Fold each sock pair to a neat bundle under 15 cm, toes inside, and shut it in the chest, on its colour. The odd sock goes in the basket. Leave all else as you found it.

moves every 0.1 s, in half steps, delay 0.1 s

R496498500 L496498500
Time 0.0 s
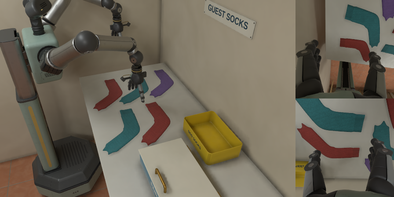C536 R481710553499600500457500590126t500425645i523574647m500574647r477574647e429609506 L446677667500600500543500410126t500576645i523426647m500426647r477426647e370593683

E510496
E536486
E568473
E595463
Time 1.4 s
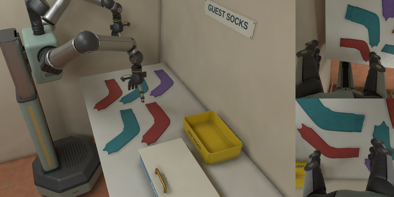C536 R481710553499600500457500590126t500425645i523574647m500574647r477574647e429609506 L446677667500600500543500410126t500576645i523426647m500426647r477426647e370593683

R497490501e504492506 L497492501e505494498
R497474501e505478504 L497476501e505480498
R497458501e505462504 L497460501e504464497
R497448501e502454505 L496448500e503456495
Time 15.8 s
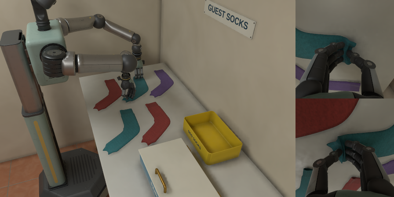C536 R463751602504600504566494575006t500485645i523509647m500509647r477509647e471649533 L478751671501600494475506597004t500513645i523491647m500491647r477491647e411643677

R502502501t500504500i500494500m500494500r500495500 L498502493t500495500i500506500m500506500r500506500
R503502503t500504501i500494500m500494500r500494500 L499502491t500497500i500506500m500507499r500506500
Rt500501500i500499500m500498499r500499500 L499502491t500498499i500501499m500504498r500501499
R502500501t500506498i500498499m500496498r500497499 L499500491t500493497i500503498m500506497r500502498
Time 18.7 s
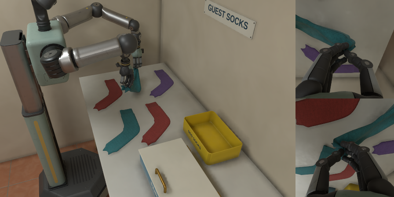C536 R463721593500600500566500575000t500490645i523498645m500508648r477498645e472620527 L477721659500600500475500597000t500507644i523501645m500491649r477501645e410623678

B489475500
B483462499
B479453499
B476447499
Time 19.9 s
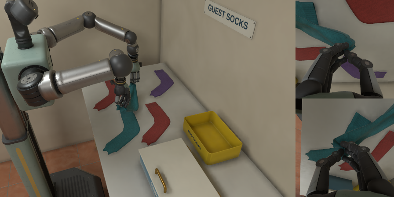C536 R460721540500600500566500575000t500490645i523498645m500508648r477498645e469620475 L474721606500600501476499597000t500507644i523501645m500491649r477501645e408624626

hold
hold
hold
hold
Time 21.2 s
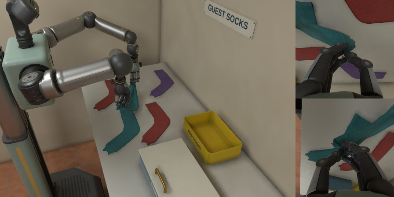C536 R459721542500600500566500575000t500490645i523498645m500508648r477498645e469620475 L474721607500600500476500597000t500507644i523501645m500491649r477501645e407624626

hold
hold
R501498479 L499498478
R503498456 L500496458
R506498430500498500500 L502496430500498500500
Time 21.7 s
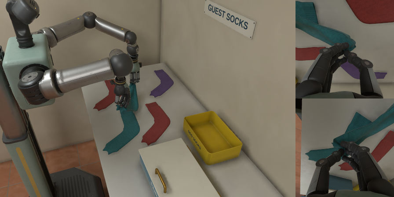C536 R460721539500600500566500575000t500490645i523498645m500508648r477498645e469620473 L474721605500600500476500597000t500507644i523501645m500491649r477501645e408624625

R507498409 L503496410e531492462
R510498397500498500500 L501498396502498501500e537484450
R510496391 L503496391e539488444
R510496391500498500500 L503496391500498500500
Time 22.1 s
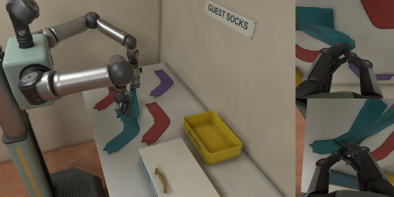C536 R462721520500600500565500576000t500490645i523498645m500508648r477498645e471619456 L475721586500600500475500597000t500507644i523501645m500491649r477501645e413622619

R508498390500498500500e484498392 L503496393
R508502395500498500500e477500398 L501502396500498500500
R508510403500498500500e475508406 L501510404
R500534430 L497532433498498499500
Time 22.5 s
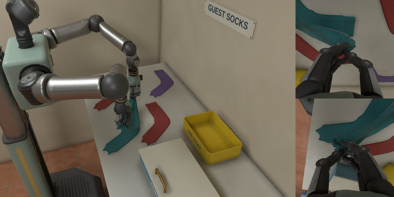C536 R464722494500600501564499577000t500490645i523498645m500508648r477498645e466620427 L476721560500600501473499596000t500507644i523501645m500491649r477501645e423623603

R494554464 L490554462
R484564490 L482566491
R477562504 L476564506
R469554508498500499500 L469554508
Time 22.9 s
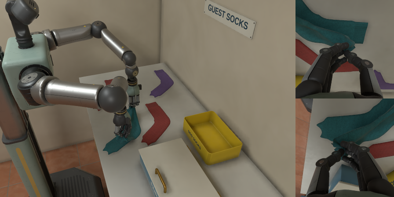C536 R462735489500600500564500577000t500490645i523498645m500508648r477498645e466628425 L474735556500600500472500596000t500507644i523501645m500491649r477501645e425632601

R466546507 L466546507
R464536506e509524522 L464536506
R464530504e508520520 L464528506
R470520506e507516517 L470520506
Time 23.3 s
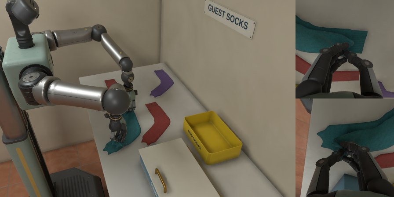C536 R456743490500600500564500577000t500490645i523498645m500508648r477498645e468632428 L467742557500600500473500596000t500507644i523501645m500491649r477501645e424636604

R475514506e503510514 L475514506
R483506505 L483508505e501502504
Le501494498
hold
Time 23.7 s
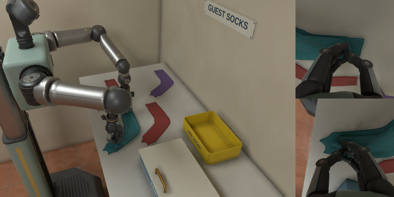C536 R452745491500600500564500577000t500490645i523498645m500508648r477498645e469635431 L463745558500600500472500596000t500507644i523501645m500491649r477501645e422638607

hold
hold
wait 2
R497498503 L499498504
hold
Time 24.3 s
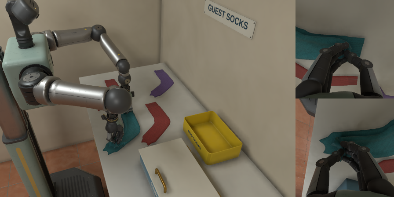C536 R452745491500600500564500577000t500490645i523498645m500508648r477498645e469634431 L463745558500600500473500596000t500507644i523501645m500491649r477501645e422637607

hold
L497500501
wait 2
R496498499t500506497i500502500m500493497r500502500 L496498505t500496498i500498501m500509496r500498501
R493498495t500495499i500514502m500504498r500514502 L495498507t500507500i500486502m500497498r500486502
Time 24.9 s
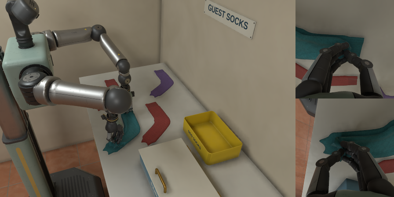C536 R451745492500600500564500577000t500490645i523498645m500508648r477498645e469634432 L464745558500600500472500596000t500507644i523501645m500491649r477501645e422637607

R492500493t500483500i500526502m500517499r500526502 L495498509t500520501i500476502m500484498r500474502
R492500493t500479500i500521501m500521499r500521501 L495498509t500524501i500473501m500483498r500479501
R493498495i500520500r500520500 L495498509i500480500m500482499r500481500
R493498495 L495498509
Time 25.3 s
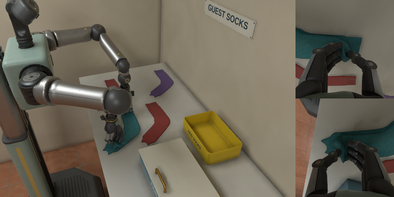C536 R450745490500600500564500577024t500479645i523518647m500520647r477518647e469635431 L463745560500600500472500596022t500520645i523482647m500481647r477482647e421637608

R492498493 L495500509r500493500
R492498493i500503500 L497500509
R492498493 L495498509
R493500495 L495496509
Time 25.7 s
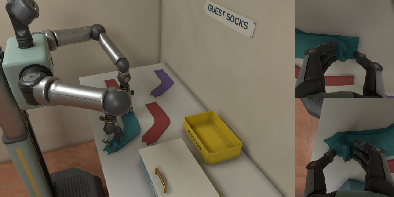C536 R449745489500600500564500577042t500470645i523529647m500529647r477529647e468635429 L463746562500600500473500596043t500531645i523471647m500471647r477471647e421637610

R497508501503500497500 L497490509
R502514505506500494500 L496482511
R505518504506500494500 L494476511
R503520503506500496500 L493474512
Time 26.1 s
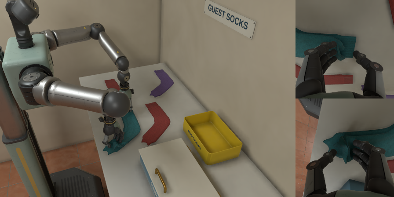C536 R449747489502600502564497577042t500469645i523529647m500529647r477530647e468636428 L462744564500600500472500596043t500531645i523470647m500470647r477471647e419636612

R499518502 L493474512
R497512501 L496476511
L495486507
R499504502
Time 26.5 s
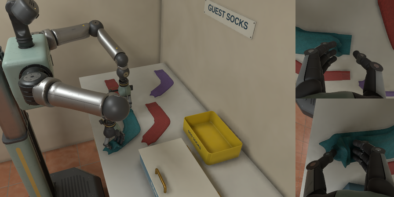C536 R450750489504600505563494577042t500469644i523529647m500529647r477530646e467639427 L461738566500600500472500596043t500531645i523470647m500470647r477471647e418632614

Rt500499501
L500498500
Rm500501500
hold
hold
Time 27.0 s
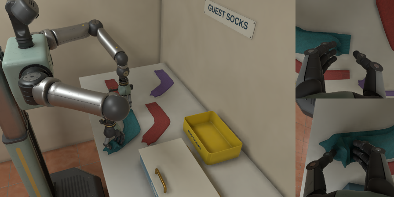C536 R450750489503600504563495577043t500469645i523529647m500529647r477530646e468639427 L461738566500600500472500596043t500531645i523470647m500470647r477471647e417632615

Rt500499501
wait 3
Rm500501499
hold
Rt500502500i500497500m500497500r500498500 L496498505
R499506502t500505500i500495500r500495500 L493494521
R501506504m500496501 L488488538
R502506505i500495500m500496500r500495500 L485486554
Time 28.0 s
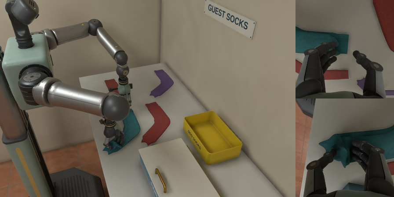C536 R450750489503600504563495577040t500470645i523527647m500527646r477527646e468639427 L460737569500600500472500596043t500531645i523470647m500470647r477471647e417632616

R502506505t500505500i500495500m500495500r500495500 L480484561
R502506505i500495500m500495500r500495500 L481484563e465482538
R501506504t500504500i500495500m500495500r500495500 L485486554
R501504504t500504500i500495500m500495500r500495500 L488488540
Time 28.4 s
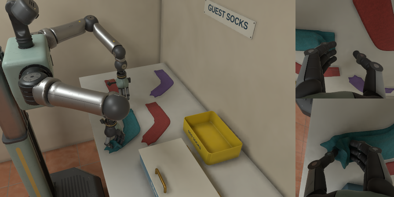C536 R451750491503600504563495577030t500474645i523521647m500521646r477521647e468639428 L456734583500600499472501596043t500531645i523470647m500470647r477471647e408628626

R502504505t500504500i500495500m500495500r500495500 L491492524
Rt500504500i500495500m500495500r500495500 L494496511
R501504503t500504500i500495500m500495500r500495500
R501504503t500504500i500495500m500495500r500495500
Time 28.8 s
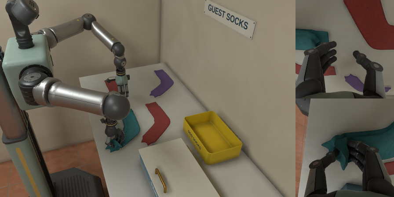C536 R451750491504600505563494577022t500477644i523516647m500517646r477517647e468639428 L455733586500600499473501596043t500531645i523470647m500470647r477471647e405627629

R501504503i500495500m500495500r500495500
R501504503t500503501i500495500m500495500r500495500
R499504502t500503501i500495500m500495500r500495500
R499504502t500504500i500495500m500495500r500495500
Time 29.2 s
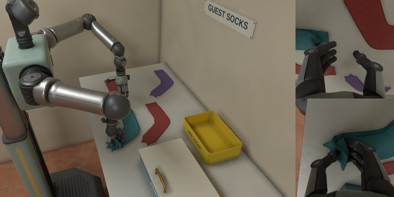C536 R452750492504600505563494577013t500481645i523511647m500511646r477512647e468639429 L455733586500600499472500596043t500531645i523470647m500470647r477471647e405627629

R501506503t500505500i500495500m500495500r500495500
R501506503t500505500i500495500m500495500r500495500
R499504502i500495500m500495500r500495500
R499506502t500505500i500495500m500495500r500495500
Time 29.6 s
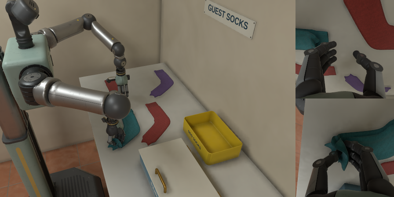C536 R453750493504600505563494577005t500484645i523506647m500507647r477506647e468639429 L455733586500600499472500596043t500531645i523470647m500470647r477471647e405627629

R501500503t500505500i500495500m500494500r500495500
R502484507500498500500t500502499i500499499m500499499r500499499
R503466516500494500500t500507497i500497499m500496498r500497498
R504448529500484500500t500511496i500496498m500493497r500496498e508462526
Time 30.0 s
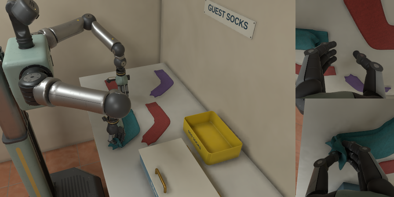C536 R454748495504600505563494578003t500485646i523502646m500505647r477503646e469638430 L455733586500600500472500596043t500531645i523470647m500470647r477471647e405627629

R508442543500474500500t500511496r500495499
R512442560500464500500r500496499
R517450570498456499500i500498499
R521458578498452499500
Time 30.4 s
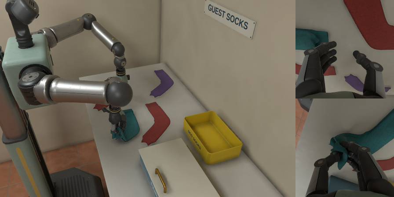C536 R456737505503600506544494589002t500487645i523499645m500507648r477499646e470630437 L455733586500600500472500596043t500531645i523470647m500470647r477471647e405627628

R520472580500452500500
R519486581500452500500e504486576
R519500581500452500500e502494584
R519514581500454500500e500504583
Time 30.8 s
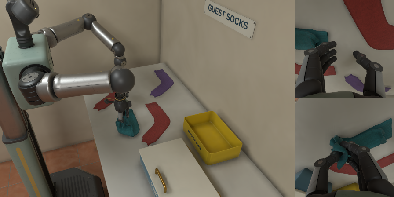C536 R461732522500600506510494599002t500487645i523499645m500507648r477499646e472625452 L455733586500600500472500596043t500531645i523470647m500470647r477471647e405627628

R519524577503458499500
R515534563501466498500
R512538549500476500500
R511540540500484500500
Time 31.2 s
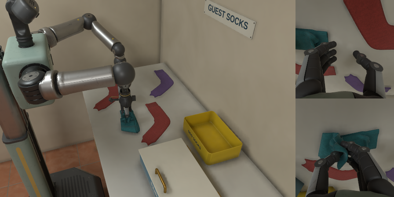C536 R465739539498600505479494598002t500488645i523499645m500507648r477499645e471629471 L455733587500600499472500596043t500531645i523470647m500470647r477471647e406627628

R509540533501488498500
R506532525503492499500
R503520516503494499500
R500508506
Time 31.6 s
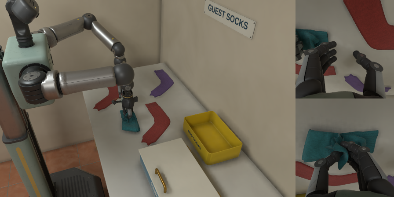C536 R467746545498600506473494596002t500488645i523499645m500507648r477499645e470634477 L455733587500600499472500596043t500531645i523470647m500470647r477471647e406627628

R500502500
hold
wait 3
R499498496
L499498497
